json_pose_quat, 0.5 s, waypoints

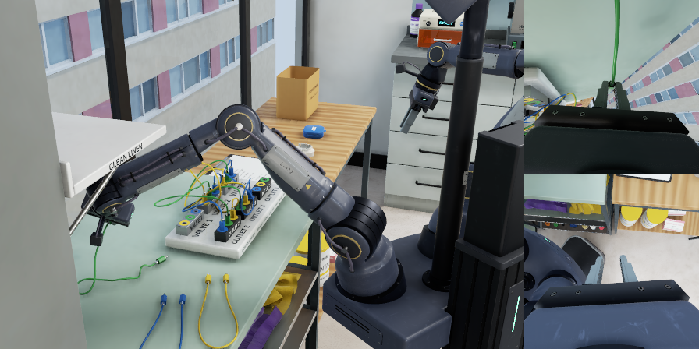R 332 -238 212, 26 26 -93, 71 -71 0, 30. L 519 584 89, 70 -27 -66, 59 74 32, 12. Base. Camera -786 1046 788, 75 -53 -40, -58 -82 -1
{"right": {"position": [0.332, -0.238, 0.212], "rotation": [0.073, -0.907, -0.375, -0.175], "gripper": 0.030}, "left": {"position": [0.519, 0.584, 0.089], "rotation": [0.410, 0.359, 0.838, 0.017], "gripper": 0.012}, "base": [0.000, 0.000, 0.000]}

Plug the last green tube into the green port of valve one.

{"right": {"rotation": [0.073, -0.907, -0.375, -0.176]}, "left": {"position": [0.503, 0.543, 0.137], "rotation": [0.314, 0.589, 0.722, 0.184], "gripper": 0.000}}
